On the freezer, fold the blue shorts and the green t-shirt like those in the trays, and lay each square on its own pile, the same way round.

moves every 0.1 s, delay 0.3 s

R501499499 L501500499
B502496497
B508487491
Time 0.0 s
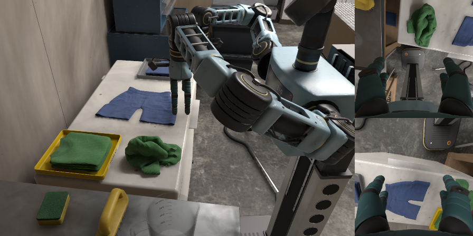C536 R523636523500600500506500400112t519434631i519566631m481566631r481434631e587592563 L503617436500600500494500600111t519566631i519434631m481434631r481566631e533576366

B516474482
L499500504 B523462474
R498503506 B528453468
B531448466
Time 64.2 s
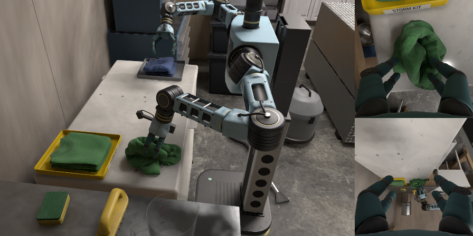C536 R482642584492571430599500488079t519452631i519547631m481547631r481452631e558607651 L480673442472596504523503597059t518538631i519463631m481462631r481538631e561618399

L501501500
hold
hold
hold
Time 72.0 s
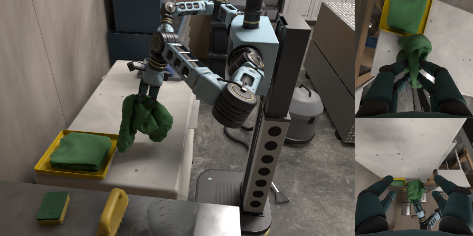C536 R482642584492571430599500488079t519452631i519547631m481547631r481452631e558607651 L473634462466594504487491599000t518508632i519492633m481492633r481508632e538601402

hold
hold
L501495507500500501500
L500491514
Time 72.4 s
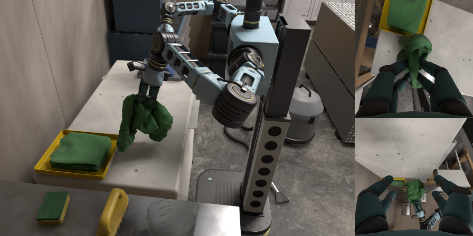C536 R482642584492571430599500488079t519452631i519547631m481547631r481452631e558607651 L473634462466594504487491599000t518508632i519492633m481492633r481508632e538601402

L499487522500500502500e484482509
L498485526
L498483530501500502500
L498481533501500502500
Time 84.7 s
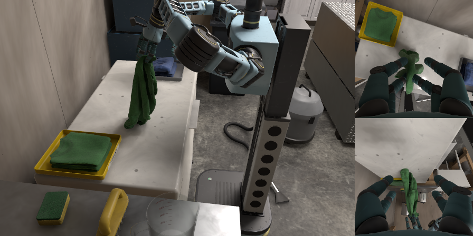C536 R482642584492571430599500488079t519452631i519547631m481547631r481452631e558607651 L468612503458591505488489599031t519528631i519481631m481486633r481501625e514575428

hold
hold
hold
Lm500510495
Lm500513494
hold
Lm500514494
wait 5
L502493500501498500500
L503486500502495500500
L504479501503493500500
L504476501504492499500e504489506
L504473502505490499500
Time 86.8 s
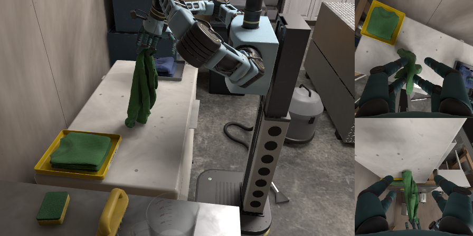C536 R482642584492571430599500488079t519452631i519547631m481547631r481452631e558607651 L468604503458591505479485596031t519528631i519481631m481487632r481501625e516572430

L505475502506487499500
L505480502507486500500
L504485502507485500500
L504490502507485499500
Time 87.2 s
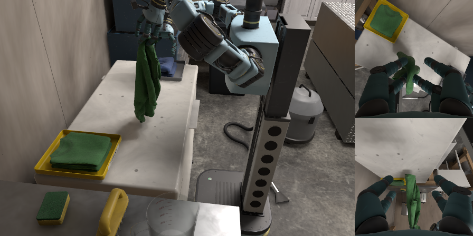C536 R482642584492571430599500488079t519452631i519547631m481547631r481452631e558607651 L469595504458591505465479591031t519528631i519481631m481487632r481501625e517568432

L504494502507485499500
L504496502507484499500
L504497502507484499500
L504497502508484499500
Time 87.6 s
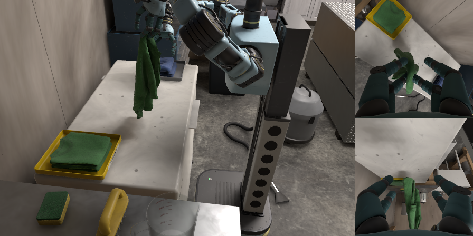C536 R482642584492571430599500488079t519452631i519547631m481547631r481452631e558607652 L471589505458591505451473583031t519528631i519481631m481487632r481501625e517565434

L504497502508484499500e504494502
L503497502508484499500
L503497502507484499500
L503497502507484499500
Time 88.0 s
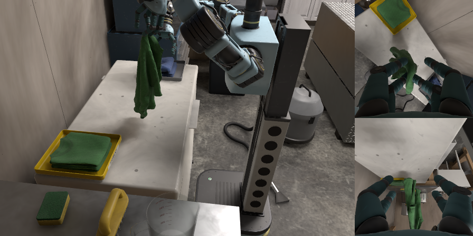C536 R482642584492571430599500488079t519452631i519547631m481547631r481452631e558607652 L471588506458591505437467570031t519528631i519481631m481487632r481501625e518564435

L504498502507484499500
L504498501507484499500
L503498501507485499500
L503498501507485499500
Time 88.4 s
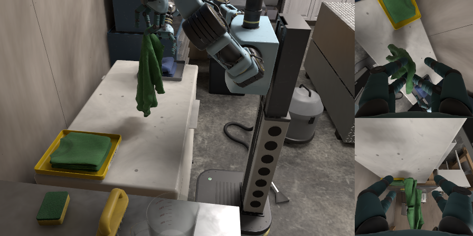C536 R482642584492571430599500488079t519452631i519547631m481547631r481452631e558606651 L472587507458591505425462554031t519528631i519481631m481487632r481501625e519562436

L503499502507486499500
L503499502506486500500
L502499501506487500500
L502499501506488500500
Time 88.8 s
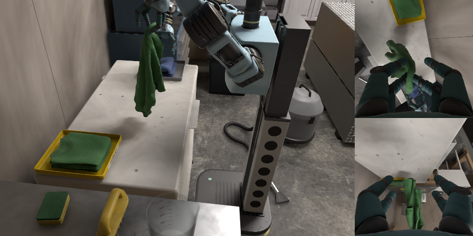C536 R482642584492571430599500488079t519452631i519547631m481547631r481452631e558606651 L473587508458591505416460537031t519528631i519481631m481487632r481501625e520562437

L502499501506489499500
L502499501505489499500
L502499501505490499500
L502499500504491499500
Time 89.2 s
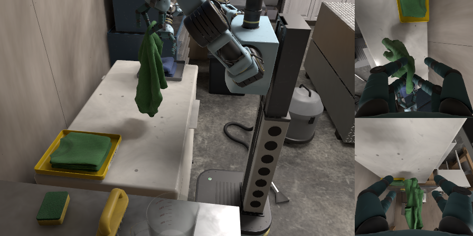C536 R482642584492571430599500488079t519452631i519547631m481547631r481452631e558606651 L473587509458591505411458519031t519528631i519481631m481487632r481501625e520561437

L502500500504492500500
hold
L501500499501497500500
L501499499
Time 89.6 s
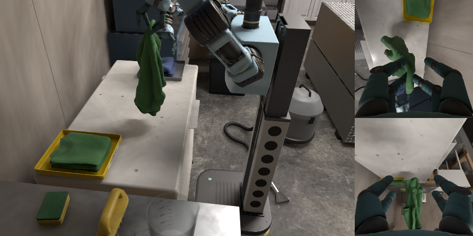C536 R482642584492571430599500488079t519452631i519547631m481547631r481452631e558606652 L473587509458591505410458508031t519528631i519481631m481487632r481501625e520560438

hold
hold
hold
hold
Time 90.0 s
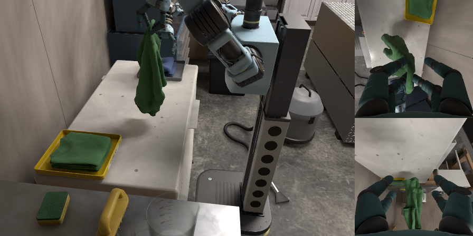C536 R482642584492571430599500488079t519452631i519547631m481547631r481452631e558606651 L473587510458591505409458503031t519528631i519481631m481487632r481501625e520560438

hold
hold
hold
R501499498499500500500t500501500i500499500m500499500r500501500
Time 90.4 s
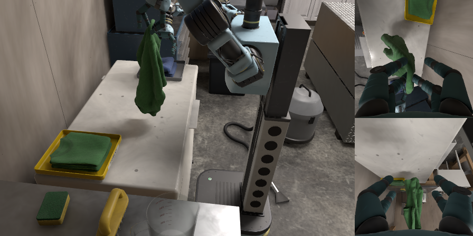C536 R482642584492571430599500488079t519452631i519547631m481547631r481452631e558606651 L473587510458591505409458503031t519528631i519481631m481487632r481501625e520560438

R502497495497501501500t500512500i500488500m500488500r500511500
R502495491495501501500
R503493487492502502500t500511500i500488500m500488500r500511500
R504491484491503503500t500512500i500488500m500488500r500511500
R504490482489503503500t500512500i500488500m500488500r500512500
R504489480488504504500t500504500i500494500m500494500r500508500
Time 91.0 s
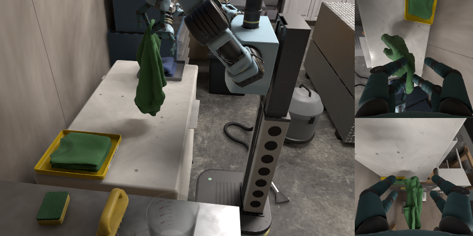C536 R482641583491569428599500488064t519460631i519540631m481540631r481458631e558607652 L473587510458591505409458503031t519528631i519481631m481487632r481501625e520560438

R504488478486504504500t500508498i500487497m500487497r500513497
R505488477486504504500t500503500i500497500m500497500r500505500
R505487476485504504500t500510498i500487497m500487497r500512497
R505487476485504504500t500499501i500501501m500501501r500500501
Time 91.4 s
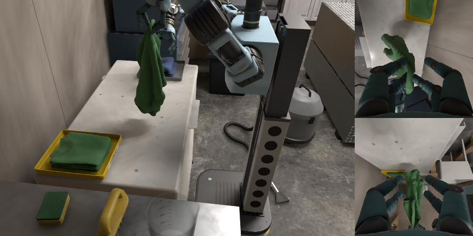C536 R483638578487560421599501484040t519472631i519528631m481528631r481470631e561607652 L473587510458591505409458503031t519528631i519481631m481487632r481501625e520560438

R505486475484505504500t500499501i500502501m500502501r500498501
R505486474484505504500t500496501
R505486474484505504500
R505486474484504504500
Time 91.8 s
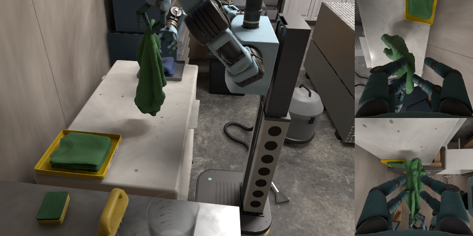C536 R484634570481546413598503479025t519479630i519520630m481520630r481479630e564608653 L473587510458591505409458503031t519528631i519481631m481487632r481501625e520560438

R505487475484504504500
R505487475485504504500
R504488477486504504500
R504488478486504504500
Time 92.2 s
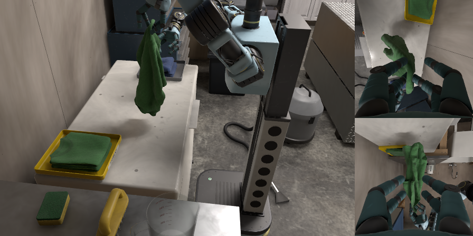C536 R486629562474528408596502474033t519475631i519524631m481524631r481475631e565610653 L473587510458591505409458503031t519528631i519481631m481487632r481501625e520560438

R504489479487504504500
R504490480488504503500
R504491482490503503500
R504493485491503502500e493505499
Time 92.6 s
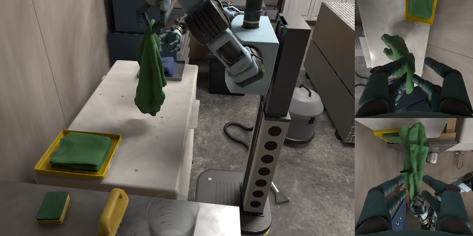C536 R487624554469512406595502469033t519475631i519524631m481524631r481475631e564611653 L473587510458591505409458503031t519528631i519481631m481487632r481501625e520560438

hold
R502497495
hold
R501499499
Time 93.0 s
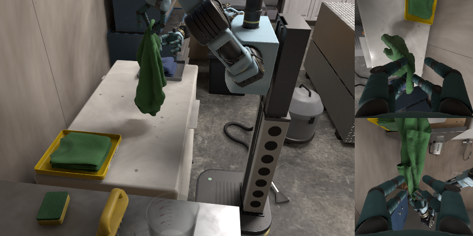C536 R488621548465499406594500465033t519475631i519524631m481524631r481475631e562614652 L473587510458591505409458503031t519528631i519481631m481487632r481501625e520560438

hold
hold
R498505497
R496511495500499500500
R493516492501498500500
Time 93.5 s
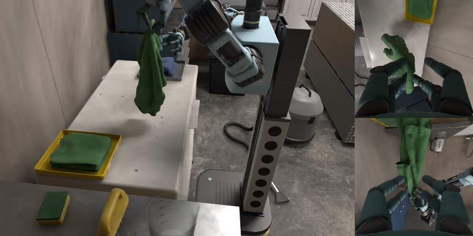C536 R488621547464496407593500464033t519475631i519524631m481524631r481475631e561614652 L473587510458591505409458503031t519528631i519481631m481487632r481501625e520560438

R491519491
R489521488502498500500
R489522486501498500500
R489521484501497500500
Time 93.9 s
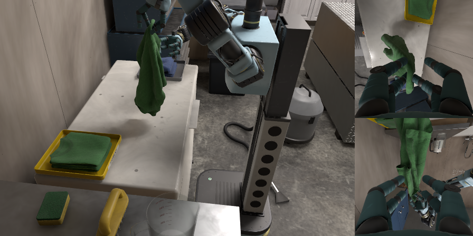C536 R486624546466497406594500466033t519475631i519524631m481524631r481475631e559615651 L473587510458591505409458503031t519528631i519481631m481487632r481501625e520560438

R489519482501497500500
R489516481502497500500
R490513479502498499500
R490508478502498499500
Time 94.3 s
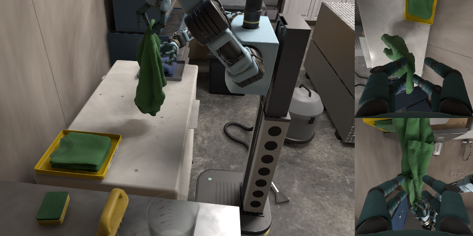C536 R482631541468497405595500468033t519475631i519524631m481524631r481475631e552619649 L473587510458591505409458503031t519528631i519481631m481487632r481501625e520560438

R491505477
R492502476
R492502475
R493501475
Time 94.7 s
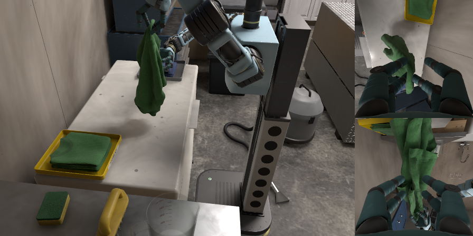C536 R479636534471499404596500471033t519475631i519524631m481524631r481475631e544622645 L473587510458591505409458503031t519528631i519481631m481487632r481501625e520560438

R494501476
R495500479
R496499482
R498499488
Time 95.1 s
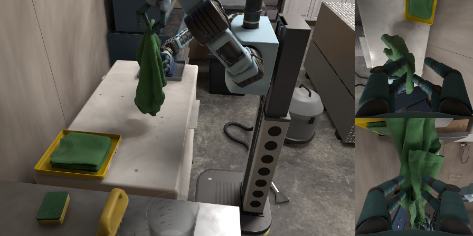C536 R476636526472500404596500472033t519475631i519524631m481524631r481475631e537625641 L473587509458591505409458503031t519528631i519481631m481487632r481501625e520560438

hold
hold
hold
hold
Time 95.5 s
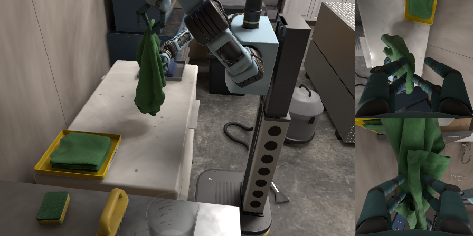C536 R474636521472500404596500472033t519475631i519524631m481524631r481475631e532626637 L473587509458591505409458503031t519528631i519481631m481487632r481501625e520560438

hold
hold
hold
hold
